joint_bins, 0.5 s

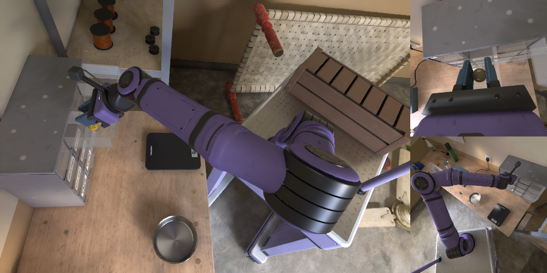R joints -7 51 -81 114 110 48 97, 688 -561 334, 54 -54 -65, -71 -70 0, 25. Camera 830 -149 896, -49 -22 -84, -64 75 18

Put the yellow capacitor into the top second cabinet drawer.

133 139 139 133 150 130 113 52
